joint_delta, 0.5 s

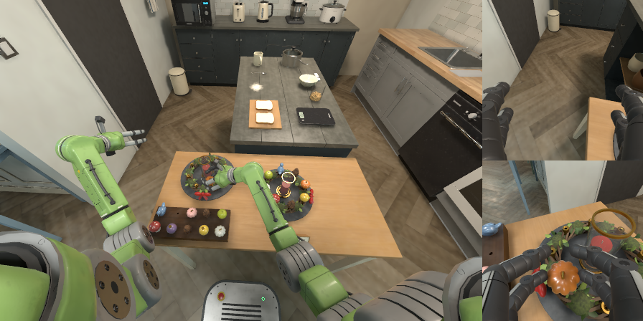R joints -24 -2 41 60 62 -73 57, 546 177 938, 27 77 -58, 94 -33 0, 21, tips 18 -21 144, 18 16 143, -18 27 146, -18 -27 146. L joints 39 15 26 86 51 -92 94, 630 521 1089, 80 15 -58, 18 -98 0, 126, tips 18 74 147, 18 -74 147, -18 -74 147, -18 74 147. Torso joints 760. Base. Head 3 50. Camera 110 6 1601, 63 3 -77, 5 -100 0

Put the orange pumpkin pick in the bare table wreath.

R500504484491501519478499t500500500i500500500m500489497r500511497 B500500500
